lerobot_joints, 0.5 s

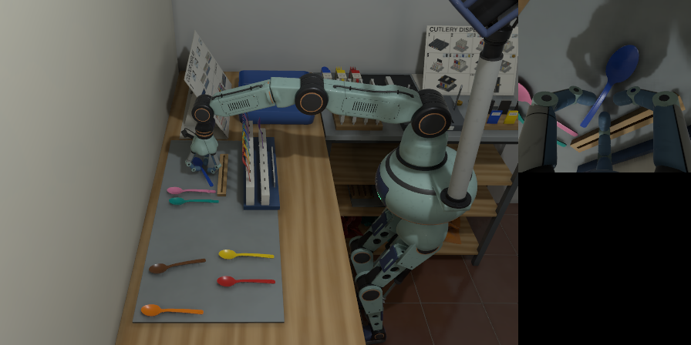R joints 4 71 32 2 69 150, 708 -41 874, 5 2 -100, -90 -43 -5, 28, tips 0 -22 132, 19 11 132, -20 11 133. Torso joints 303. Base. Camera 531 1266 1973, -1 -76 -65, -100 0 2
{"j1.pos": 3.7, "j2.pos": 70.9, "j3.pos": 32.0, "j4.pos": 1.7, "j5.pos": 68.5, "j6.pos": 150.4, "grip.pos": 20, "thumb_x.pos": 0.0, "thumb_y.pos": -21.8, "thumb_z.pos": 132.4, "index_x.pos": 19.0, "index_y.pos": 11.0, "index_z.pos": 132.2, "middle_x.pos": -19.7, "middle_y.pos": 11.2, "middle_z.pos": 133.0, "t1.pos": 302.9, "forward.pos": 0.0, "left.pos": 0.0, "turn_left.pos": 0.0}

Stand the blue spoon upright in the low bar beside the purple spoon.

{"j1.pos": 3.7, "j2.pos": 73.2, "j3.pos": 29.9, "j4.pos": 1.9, "j5.pos": 68.6, "j6.pos": 149.1, "grip.pos": 14, "thumb_x.pos": 0.0, "thumb_y.pos": -17.8, "thumb_z.pos": 132.4, "index_x.pos": 15.0, "index_y.pos": 9.0, "index_z.pos": 132.2, "middle_x.pos": -14.8, "middle_y.pos": 8.2, "middle_z.pos": 132.0, "t1.pos": 302.9, "forward.pos": 0.0, "left.pos": 0.2, "turn_left.pos": 0.0}
